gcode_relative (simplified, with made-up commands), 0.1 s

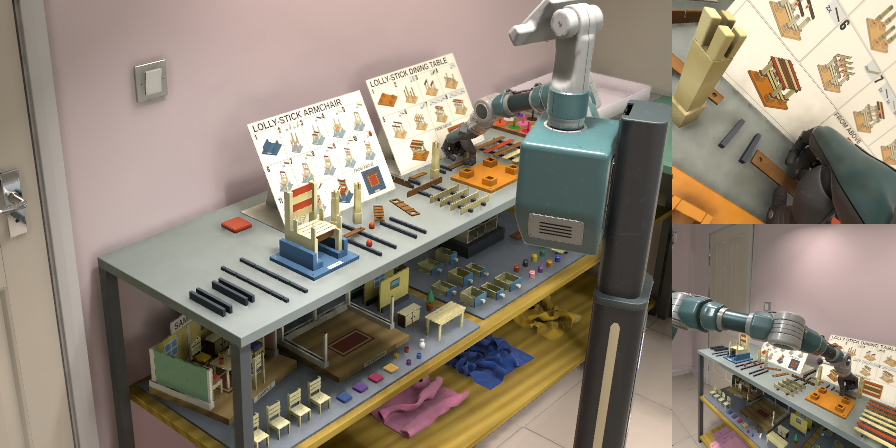R 440 -731 1, -7 -15 -99, 93 -37 -1, 16, tips 17 25 106, 17 69 107, 6 43 74, -10 40 66, -21 39 60. Base. Camera -211 1771 1037, 34 -83 -43, -92 -38 1

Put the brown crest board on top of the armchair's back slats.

G91 G1 X0.2 Y0.0 Z-1.0 A0.0 B0.0 C0.0 S16.0
